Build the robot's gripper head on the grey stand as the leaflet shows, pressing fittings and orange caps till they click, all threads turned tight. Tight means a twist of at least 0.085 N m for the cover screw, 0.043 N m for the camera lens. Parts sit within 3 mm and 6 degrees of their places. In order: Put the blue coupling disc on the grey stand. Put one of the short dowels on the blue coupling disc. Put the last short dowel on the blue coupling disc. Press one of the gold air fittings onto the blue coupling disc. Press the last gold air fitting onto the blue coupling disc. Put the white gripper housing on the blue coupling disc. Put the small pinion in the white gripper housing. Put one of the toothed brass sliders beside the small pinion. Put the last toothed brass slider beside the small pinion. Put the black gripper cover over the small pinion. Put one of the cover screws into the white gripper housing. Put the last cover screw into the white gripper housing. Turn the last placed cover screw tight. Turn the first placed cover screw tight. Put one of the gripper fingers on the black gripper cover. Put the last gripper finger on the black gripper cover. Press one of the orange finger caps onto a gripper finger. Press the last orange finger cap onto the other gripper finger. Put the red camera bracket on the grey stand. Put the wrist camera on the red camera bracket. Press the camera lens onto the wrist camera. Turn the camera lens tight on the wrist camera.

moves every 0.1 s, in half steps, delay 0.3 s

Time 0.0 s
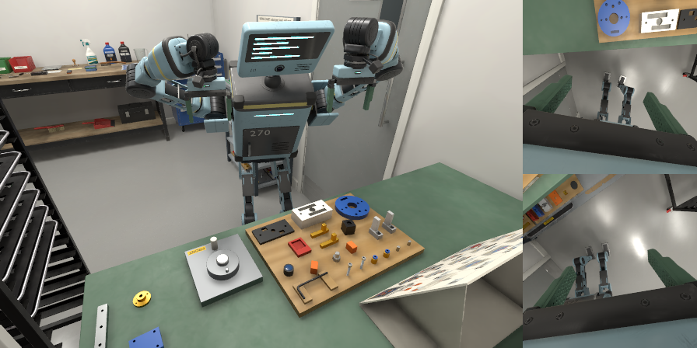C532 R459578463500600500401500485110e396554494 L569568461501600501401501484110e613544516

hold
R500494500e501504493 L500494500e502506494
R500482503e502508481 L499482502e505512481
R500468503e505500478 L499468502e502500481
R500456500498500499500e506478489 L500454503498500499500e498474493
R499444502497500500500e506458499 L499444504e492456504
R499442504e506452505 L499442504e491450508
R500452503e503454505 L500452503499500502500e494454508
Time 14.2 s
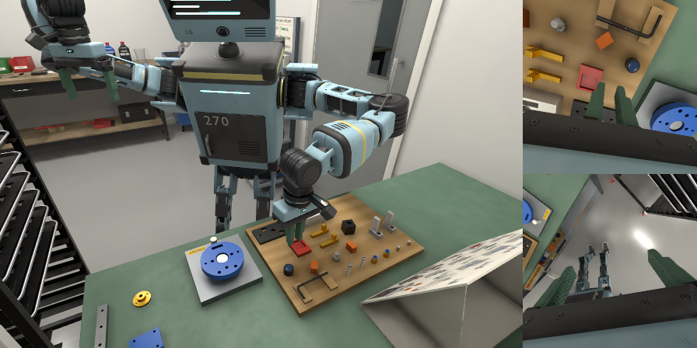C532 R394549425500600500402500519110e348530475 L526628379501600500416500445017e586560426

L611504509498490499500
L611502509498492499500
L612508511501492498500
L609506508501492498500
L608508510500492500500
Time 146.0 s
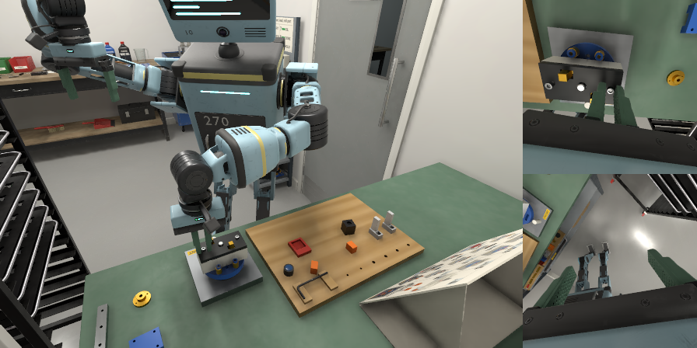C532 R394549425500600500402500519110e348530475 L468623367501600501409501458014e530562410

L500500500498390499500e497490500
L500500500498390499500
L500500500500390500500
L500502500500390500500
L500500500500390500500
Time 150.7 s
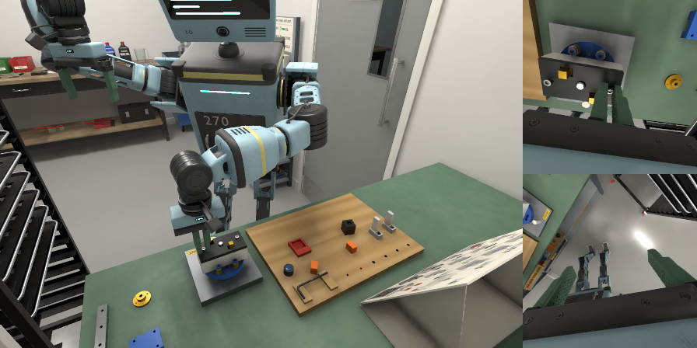C532 R394549425500600500402500519110e348530475 L468623367501600501404501471008e530562411

L500498500500560500506
hold
hold
L500500500501492498500
L500500500500454500500
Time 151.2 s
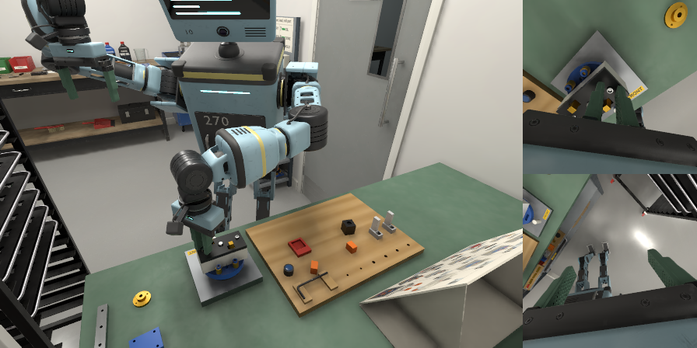C532 R395549425500600500402500519110e348530475 L468623367501600500414500551014e530563411

L500500500500412500500
L502500501500394500500
L500500500500392500500
L500500500500390500500e498490499
L500500500500390500500
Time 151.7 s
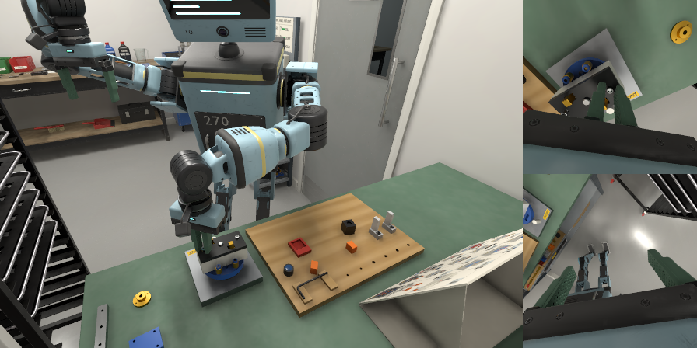C532 R394549425500600500402500519110e348530475 L468623367501600501402501520014e530563411

L500498500500390500500
L500500500500390500500
L500500500500392500500
L500500500500392500500
L500500500501390498500
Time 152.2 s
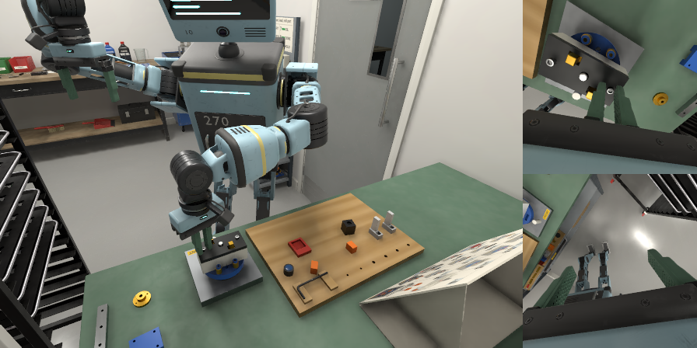C532 R394549425500600500402500519110e348530475 L468623367501600501433501425014e530561411

L500500500501390498500
L500500500498390499500
L500500500498390499500
L500500500500392500500
L500500500500392500500e497488500
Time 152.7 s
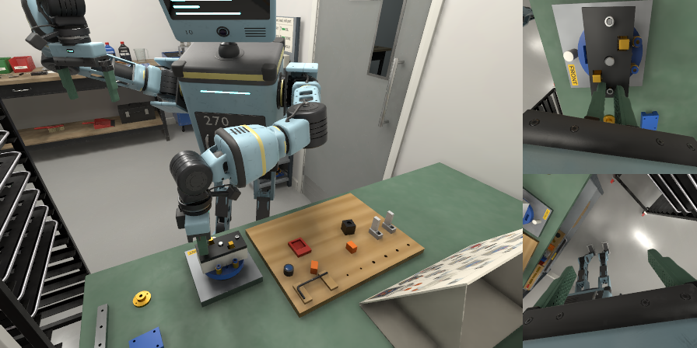C532 R395549425500600500402500519110e348530475 L468623367501600501520501402014e530561411

L500500500500390500500
L498498499498390499500
L500500500501392498500
L500500500500390500500
L500500500500390500500
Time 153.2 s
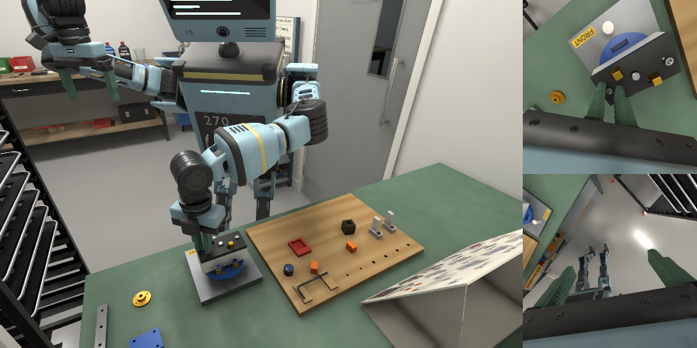C532 R395548425500600500402500519110e348530475 L468623367501600501598499479014e530559411

L500500500500398500500
L500500500500436500500
L500500500500478500500
hold
hold
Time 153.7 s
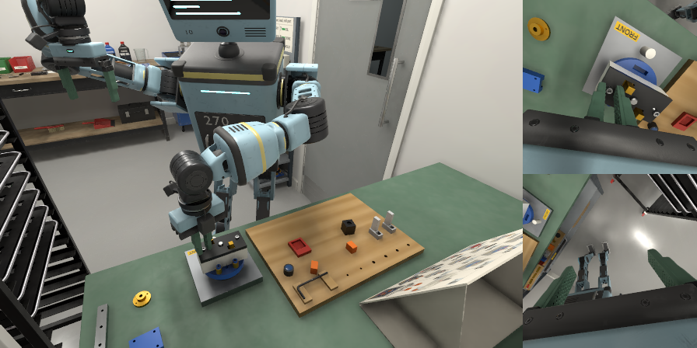C532 R395549425500600500402500519110e348530475 L468623367501600501569499572014e529558411

L500500500500502500486
hold
hold
hold
hold
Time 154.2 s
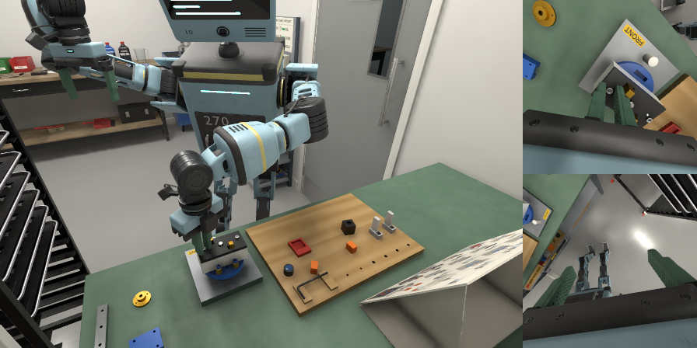C532 R395549425500600500402500519110e348530475 L468623367501600501562499578014e529558411

hold
L502500501500542500500
L502500501500584500500
L502500501500600500500
L502500501500600500500
L502500501500602500500
L502500501500602500500
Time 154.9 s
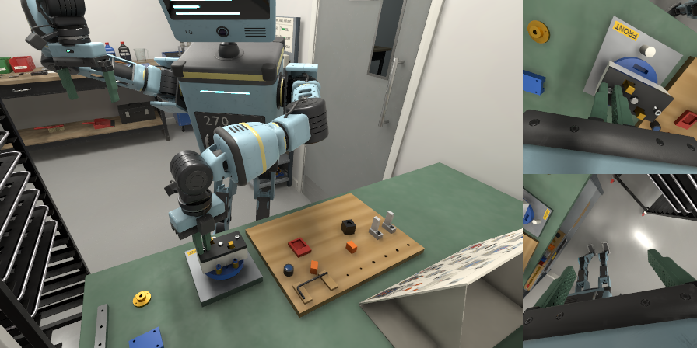C532 R394549425500600500402500519110e348530475 L468623367501600501583499555008e529558411

L502500501500602500500
L502500501500602500500
L502500501500602500500
L502500501500600500500
L502498501500602500500
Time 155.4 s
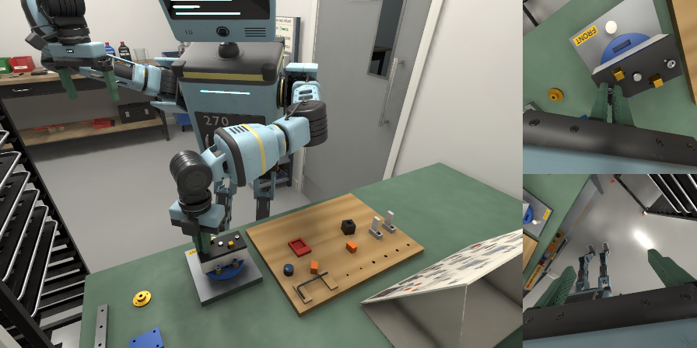C532 R394549425500600500402500519110e348530475 L468623367501600501593499464008e530560411

L502498501500602500500
L502498501500602500500
L502498501500602500500e498496499
L502498501500600500500
L502498501500600500500
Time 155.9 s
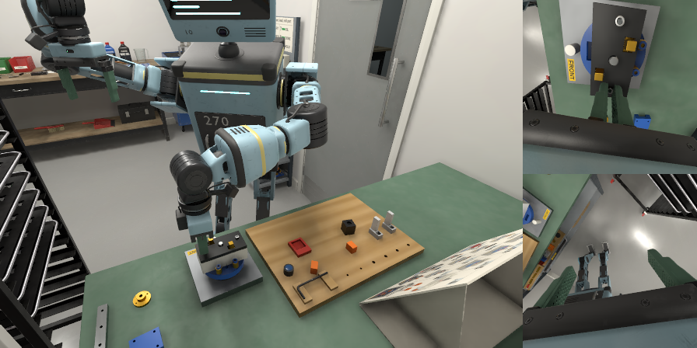C532 R394549425500600500402500519110e348530475 L468623367501600500524500403008e530561411

L502498501501600498500
L502498501501602498500
L502498501500602500500
L502498501500602500500
L502498501500600500500
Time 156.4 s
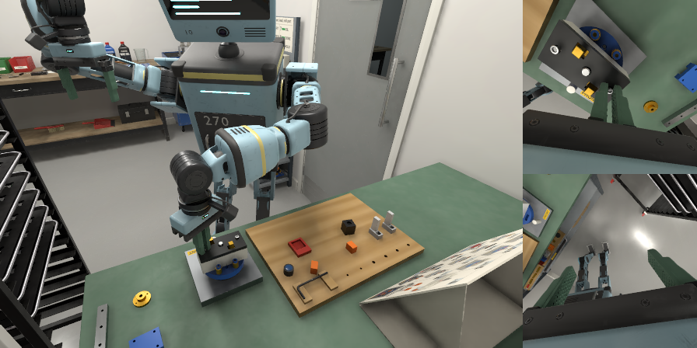C532 R394549425500600500402500519110e348530475 L468623367501600500442501419008e530561411

L502498501500600500500
L502498501500602500500
L502498501500594500510
L502498501501558498506
L500498500501520498500
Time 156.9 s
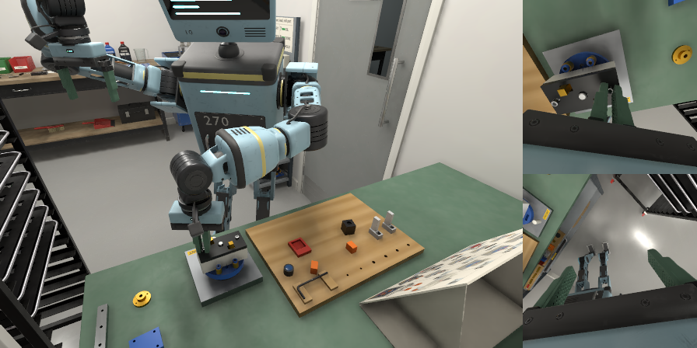C532 R394549425500600500402500519110e348530475 L468623367501600500401501512008e530563411

hold
L500502500500492500500
L500502500500452500500
L500500500500412500500
L500500500500394500500
